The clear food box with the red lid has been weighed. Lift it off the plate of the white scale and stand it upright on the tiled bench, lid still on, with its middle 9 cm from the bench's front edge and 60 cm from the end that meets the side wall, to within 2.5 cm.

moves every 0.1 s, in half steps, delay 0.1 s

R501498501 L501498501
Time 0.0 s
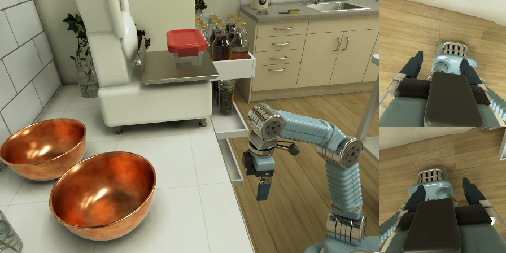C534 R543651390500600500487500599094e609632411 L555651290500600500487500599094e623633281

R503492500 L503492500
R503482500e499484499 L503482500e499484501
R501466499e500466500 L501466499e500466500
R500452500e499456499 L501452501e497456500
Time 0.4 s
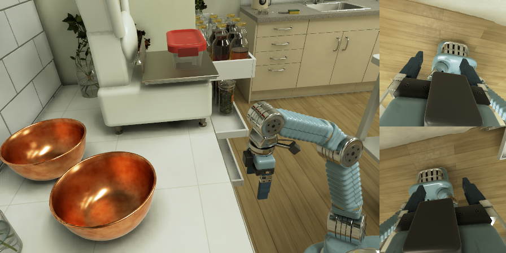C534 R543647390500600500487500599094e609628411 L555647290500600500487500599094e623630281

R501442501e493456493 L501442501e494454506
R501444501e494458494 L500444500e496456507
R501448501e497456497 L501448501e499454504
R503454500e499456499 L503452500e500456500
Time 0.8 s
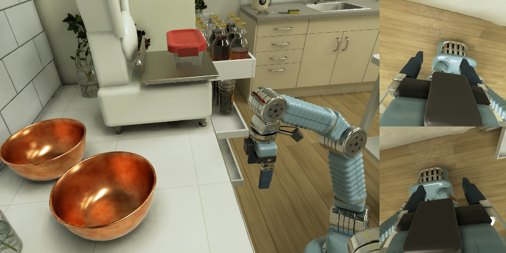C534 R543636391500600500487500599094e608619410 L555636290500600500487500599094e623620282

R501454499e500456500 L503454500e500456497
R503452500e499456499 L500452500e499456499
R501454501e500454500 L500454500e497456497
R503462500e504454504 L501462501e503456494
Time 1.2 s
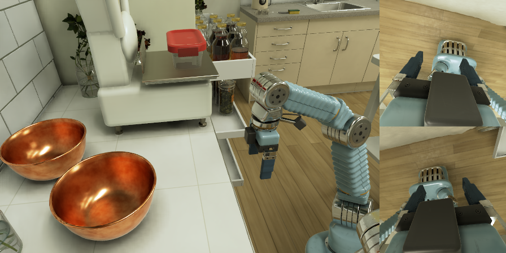C534 R543627390500600500487500599094e608609410 L555627290500600500487500599094e622611282

R501476501e504466507 L503478500e507468493
hold
hold
R501498499
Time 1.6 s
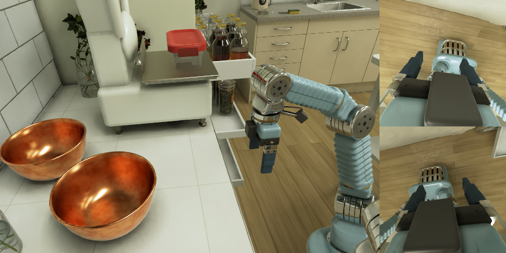C534 R543624391500600500487500599094e609605411 L555625290500600500487500599094e624607281

hold
hold
R496484496499502507500
R490472490499502516500
R484458485498504523500
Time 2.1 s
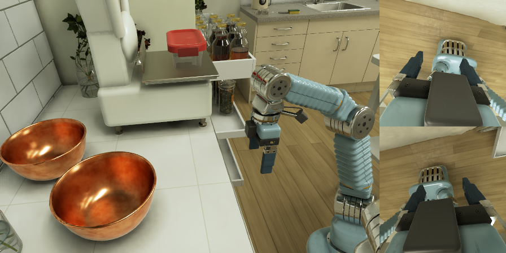C534 R542623390497600500488500599094e609605411 L555625290500600500487500599094e624607281

R478448482498506528500
R471440478495506534500
R471436478497506535500
R470434480497506538500
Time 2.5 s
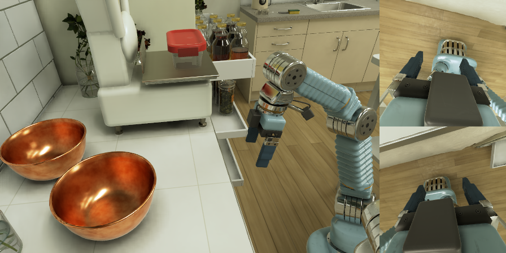C534 R536612386476597498492500600094e609605408 L555625290500600500487500599094e624607281

R468434478497508538500
R470434480498508537500
R468432481499508538500
R468432484499508538500
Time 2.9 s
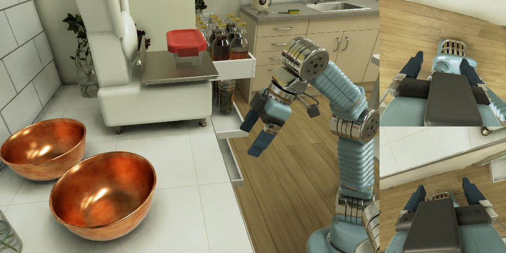C534 R530599381452587499497500600094e610604404 L555625290500600500487500599094e623607281

R467432485499508538500
R466432484501508537500
R466434487502508538500
R466434489502508538500
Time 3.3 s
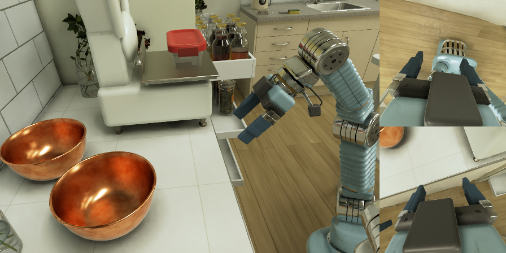C534 R523585378430572502503500600094e609605399 L555625290500600500487500599094e623607281

R466434492502510538500
R464436494502510538500 L501496501
R463438495504510537500
R462438502504510537500
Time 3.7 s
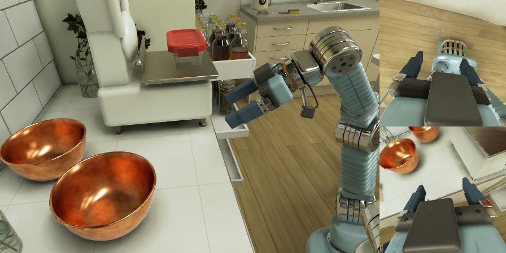C534 R515573376414551508510500600094e609605395 L555625290500600500487500599094e623607281

R459440505505512538500
R455444510507514537500
R455448515506514534500
R454454519506514534500
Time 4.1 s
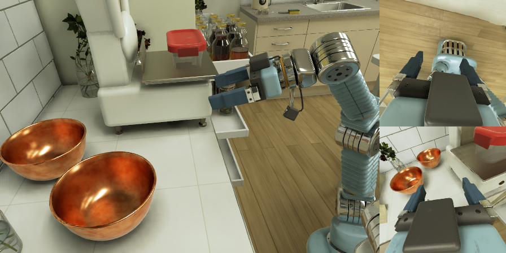C534 R506561377406528518519500598094e606606391 L555625290500600500487500599094e623607281

R455460527506514531500
R458470526508514527500
R461478529508512521500
R470486526505510515500
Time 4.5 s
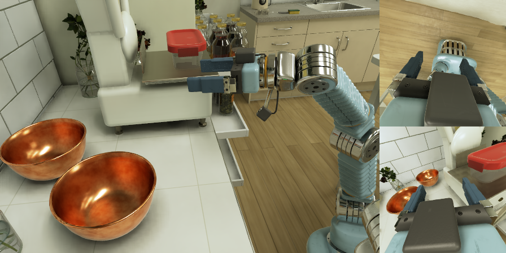C534 R497554382404507528528500596094e603608390 L555625290500600500487500599094e623607281

R476490522503508511500
R488494513502504507500
hold
hold
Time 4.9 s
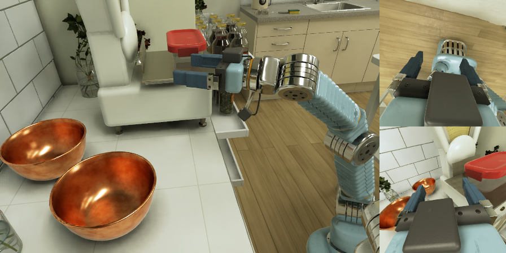C534 R493553385405500532532500595094e601608389 L555625290500600500487500599094e623607281

hold
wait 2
R503496503
R504494504
hold
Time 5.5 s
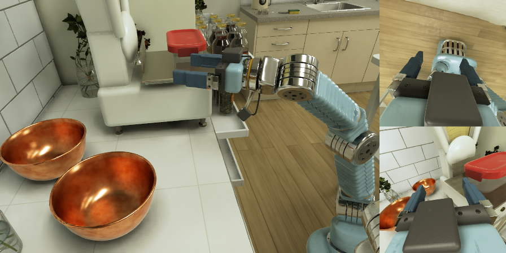C534 R493553386405500532532500595094e601608389 L555625290500600500487500599094e623607281

hold
hold
R505500518
R509502534
R517500543499502501500
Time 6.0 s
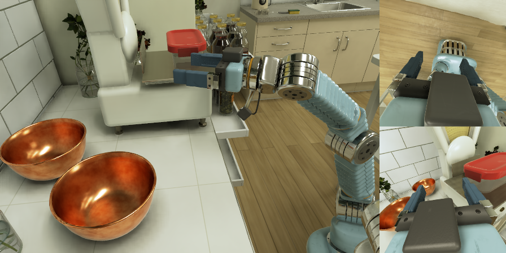C534 R493553388405500532532500595094e604607392 L555625290500600500487500599094e623607281

R519500541500506500500
R522498538500510500500
R522498535500512500500
R522496538500514500500
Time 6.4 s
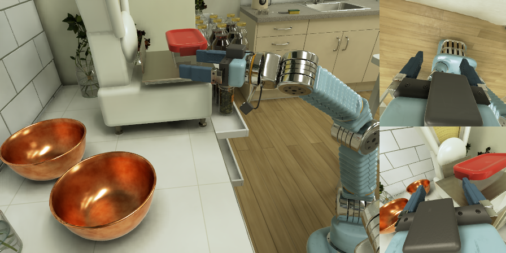C534 R497553396407500537537500593094e609605397 L555625290500600500487500599094e623607281

R519496541500514500500
R518496542500512500500
R517498543500512500500
R512498542500512500500
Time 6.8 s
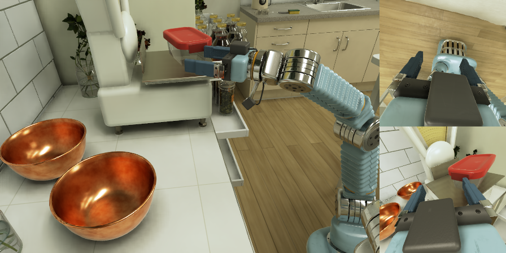C534 R500553404411500545545500589094e611604399 L555625290500600500487500599094e623607281

R511498541500512500500
R516500532500514500500
R525500521500514500500
R529502513500516500500
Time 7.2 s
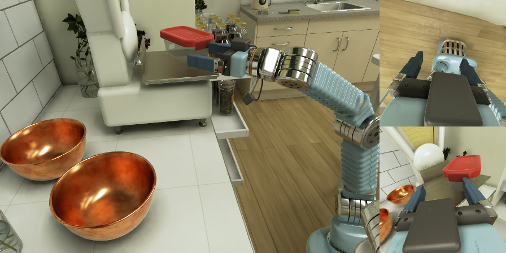C534 R503554411415500553553500585094e612604400 L555625290500600500487500599094e623607281

R530502518500516500500
R529504522500516500500
R526504528499516501500e510498496
R520506528500516500500
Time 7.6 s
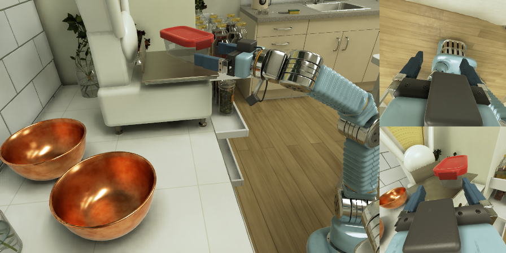C534 R508555415422500562562500578094e614603401 L555625290500600500487500599094e623607281

R516504524500512500500
R509502517500508500500
R506500508
hold
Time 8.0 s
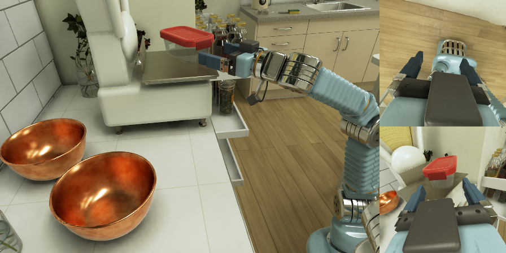C534 R511556419427500568568500573094e615603401 L555625290500600500487500599094e623607281

hold
hold
R486496509500498500500
R471498519
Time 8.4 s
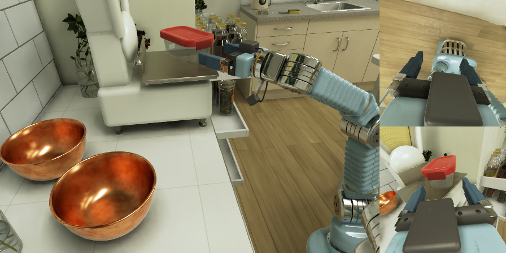C534 R510556420426500568568500574094e614603400 L555625290500600500487500599094e623607281

R465498528
R467498532
R470496532
R471496530
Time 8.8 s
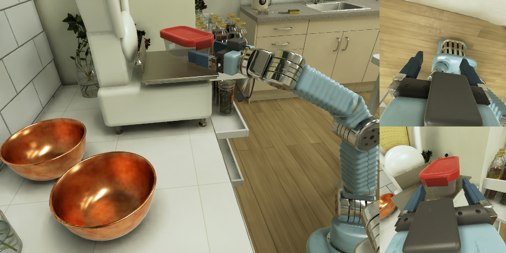C534 R502556426426500568568500574094e607605399 L555625290500600500487500599094e623607281

R477496527
R478498523
R482498519
R488496516
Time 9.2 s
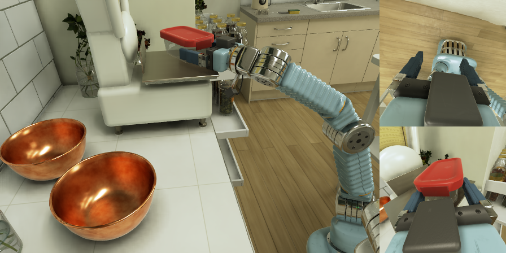C534 R497556431426500567567500574094e601607399 L555625290500600500487500599094e623607281

R495496509
hold
hold
R501498501500500500494
hold
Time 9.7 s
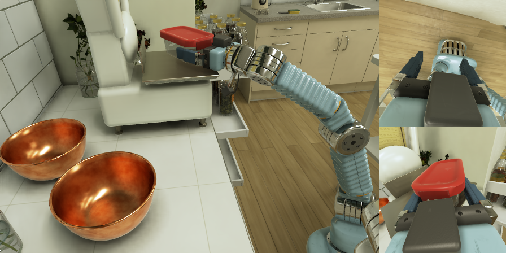C534 R496556432426500567567500574094e600608399 L555625290500600500487500599094e623607281

R503496500500500500494
R504496501499500501494
hold
R501498501500500500494
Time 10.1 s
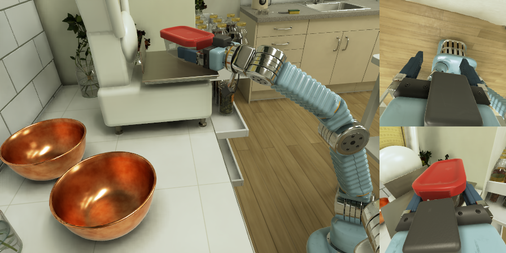C534 R496556432426500567567500574085e600608399 L555625290500600500487500599094e623607281

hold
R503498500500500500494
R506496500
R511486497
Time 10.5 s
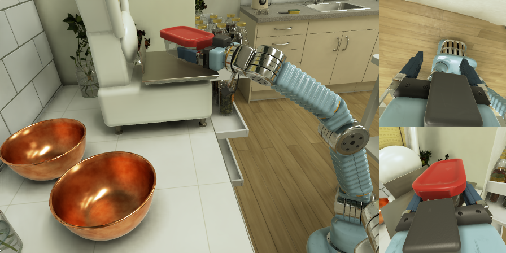C534 R496556432426500567567500574084e600608399 L555625290500600500487500599094e623607281

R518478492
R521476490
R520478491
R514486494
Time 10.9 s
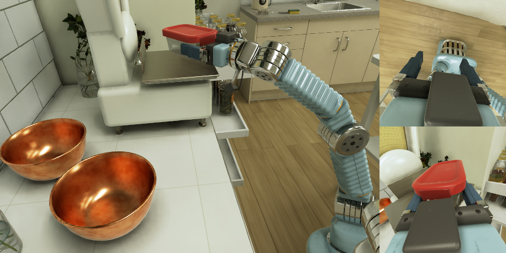C534 R499553431426500567567500574085e599608398 L555625290500600500487500599094e623607281

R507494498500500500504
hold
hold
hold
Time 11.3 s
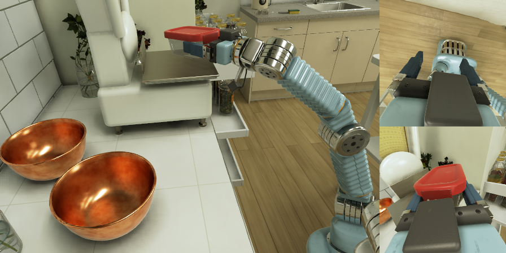C534 R500552430426500567567500574085e599608398 L555625290500600500487500599094e623607281

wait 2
R503504500
R503512500
R503514500
R503514500500500500510
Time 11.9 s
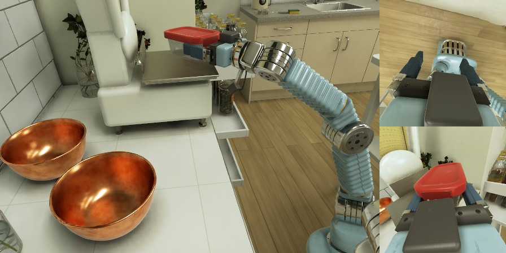C534 R500554430426499567567500574084e603607399 L555625290500600500487500599094e623607281

hold
R501502501
hold
R503498500
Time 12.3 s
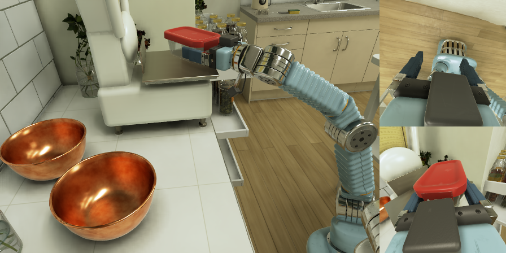C534 R500555430426500567567500574094e604606400 L555625290500600500487500599094e623607281

hold
hold
hold
R502500504
R502502507
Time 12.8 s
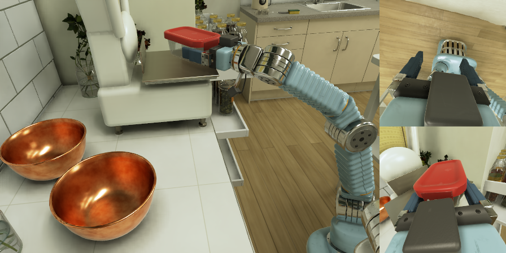C534 R500556430426500567567500574094e604606400 L555625290500600500487500599094e623607281

R503502506
hold
hold
hold
R501498501500500500494
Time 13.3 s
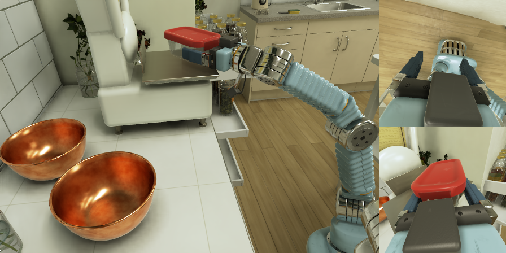C534 R500556431426500567567500574094e605606400 L555625290500600500487500599094e623607281

hold
R503498500500500500494
R503496500500500500494
R503496500500500500494
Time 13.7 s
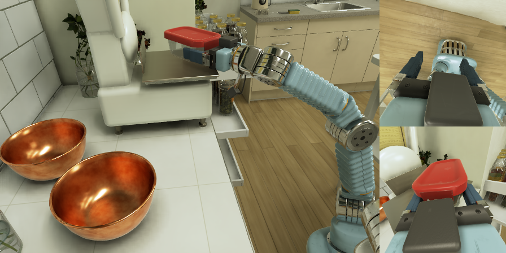C534 R500556431426500567567500574083e605606400 L555625290500600500487500599094e623607281

R503496500500500500494
hold
R503498500499500501494
R504492498
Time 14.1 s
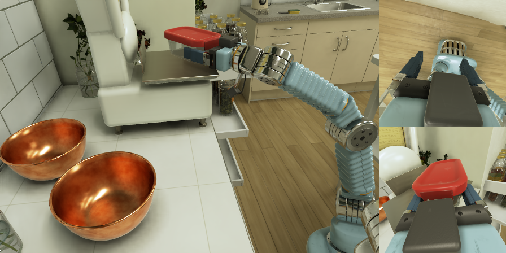C534 R500556431426500567567500574083e605606400 L555625290500600500487500599094e623607281

R508482497
R513476495
R513476495
R511482497
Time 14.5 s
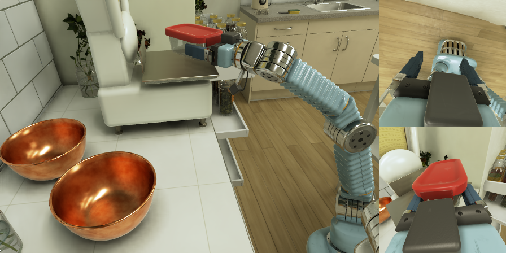C534 R501553430426500567567501574083e603607399 L555625290500600500487500599094e623607281

hold
hold
hold
R508490480501496501500
R516484454501490501500
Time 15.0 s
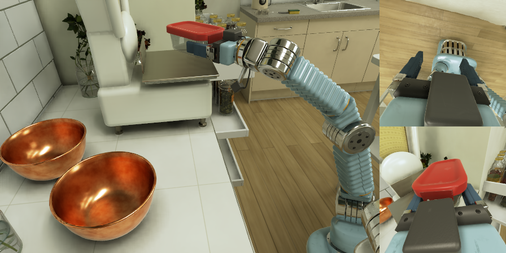C534 R502552429426500567567500574083e603607399 L555625290500600500487500599094e623607281

R522480427500486500500
R523480412500482500500
R524482396500480500500
R526486389500480500500
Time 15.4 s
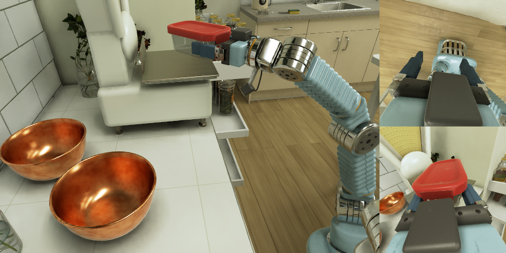C534 R506549413419500559559500581083e608605395 L555625290500600500487500599094e623607281

R524492385500482500500
R521500385501484501500
R517514386500486500500
R513526391500486500500
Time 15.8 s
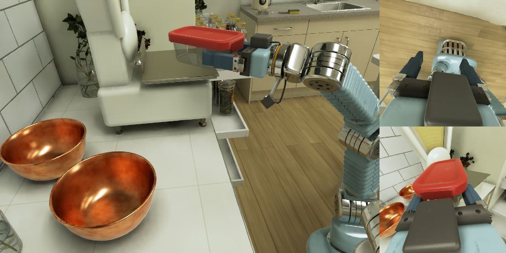C534 R510548389412500548548500588083e611605388 L555625290500600500487500599094e623607281

R506542395500488500500
R498554404500492500500
R489568415500494500500
R485578425500494500500
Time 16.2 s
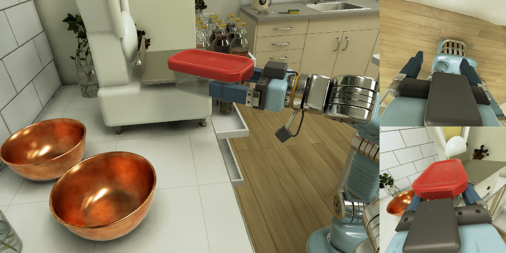C534 R511558368409500542542500591083e616605382 L555625290500600500487500599094e623607281

R481588435
R476592447500498500500
R474594458
R475590468500498500500
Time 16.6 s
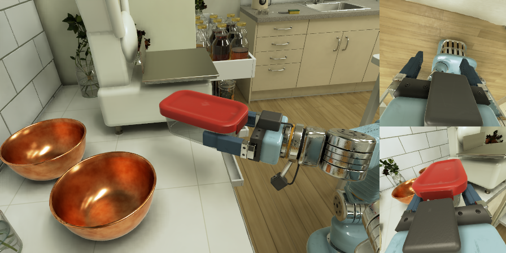C534 R506578355408499540540500592083e618606378 L555625290500600500487500599094e623607281

R478580479
R481568488
R489552495
R493538499
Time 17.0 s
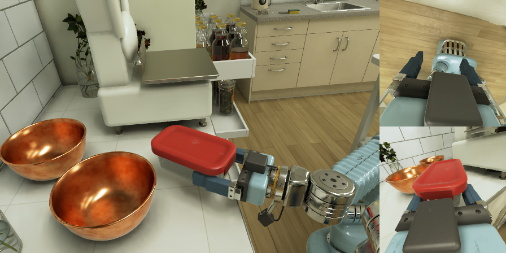C534 R501594350408499539539500592083e618607375 L555625290500600500487500599094e623607281

R496526502
R497516503
R500506503
hold
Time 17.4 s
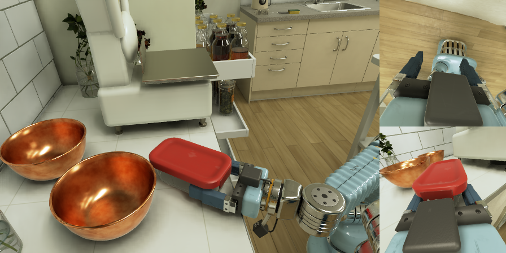C534 R500600350408499539539500592083e618607375 L555625290500600500487500599094e623607281

hold
R501496501500500500511
hold
hold
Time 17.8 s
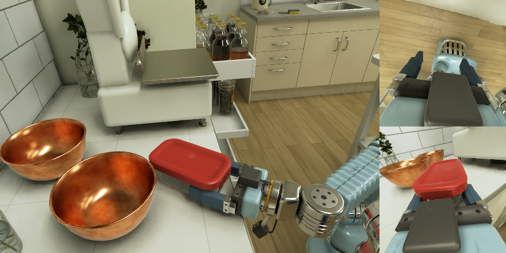C534 R500600350408499539539500592093e618607375 L555625290500600500487500599094e623607281

hold
R504498501
R517498497
R532496489
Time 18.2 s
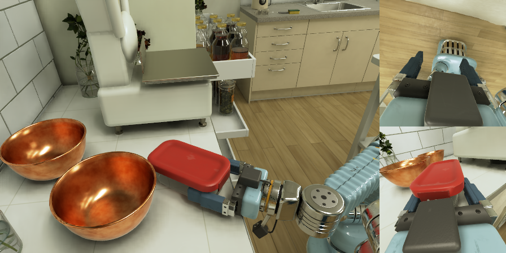C534 R500600350408499539539500592094e619607375 L555625290500600500487500599094e623607281

R546496483500498500500
R555498480499496499500
R562496479499490499500
R564494476500486500500e542488532
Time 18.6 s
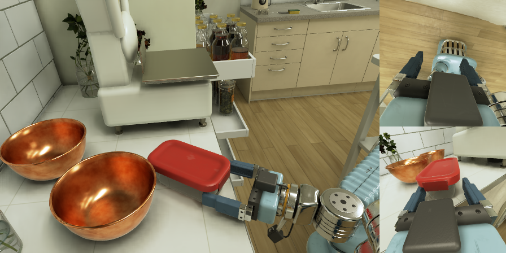C534 R510600346407500537537500593094e625605379 L555625290500600500487500599094e623607281

R559490479500486500500
R550488482500488500500
R538488486500492500500
R529490489500494500500
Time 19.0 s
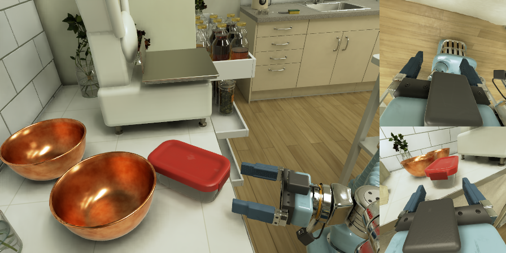C534 R521598341404500527527500596094e631603385 L555625290500600500487500599094e623607281

R520492494
hold
hold
R500498503
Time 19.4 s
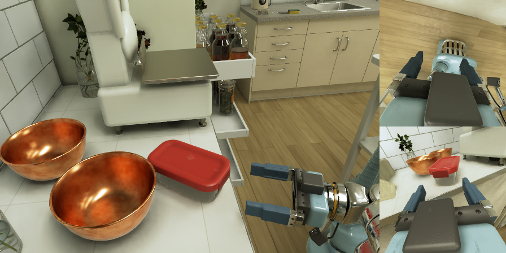C534 R524598340403500525525500597094e632603386 L555625290500600500487500599094e623607281

hold
hold
hold
hold
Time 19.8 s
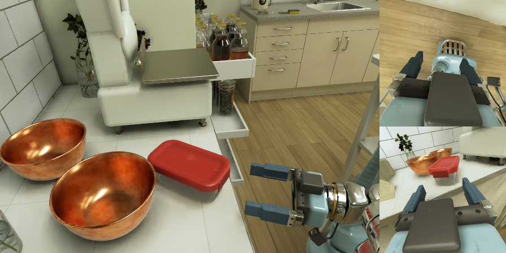C534 R524598340403500526526500597094e632603386 L555625290500600500487500599094e623607281

hold
hold
hold
hold
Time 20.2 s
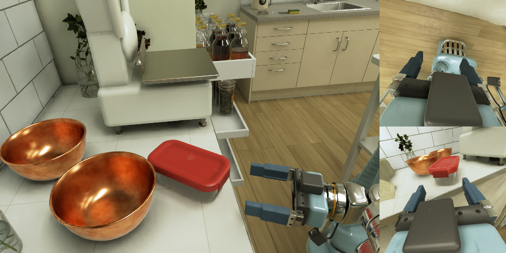C534 R524598340403500526526500597094e632603386 L555625290500600500487500599094e623607281

done
